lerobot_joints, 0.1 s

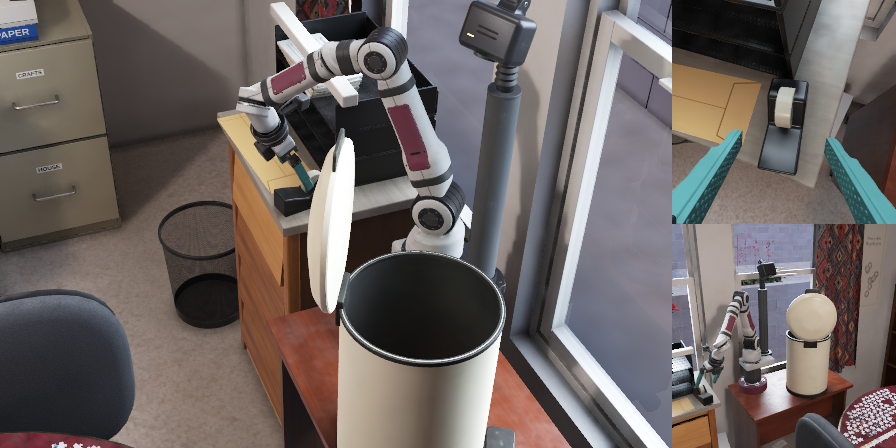R joints 44 17 111 -52 74 -60, 160 -309 100, -40 -25 -88, -25 96 -16, 80. Camera 696 1220 1224, -30 -73 -61, -93 37 1
{"j1.pos": 44.0, "j2.pos": 17.2, "j3.pos": 110.7, "j4.pos": -51.6, "j5.pos": 74.3, "j6.pos": -60.1, "grip.pos": 100}

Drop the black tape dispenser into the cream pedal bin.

{"j1.pos": 44.7, "j2.pos": 18.0, "j3.pos": 111.5, "j4.pos": -51.6, "j5.pos": 72.3, "j6.pos": -59.0, "grip.pos": 100}
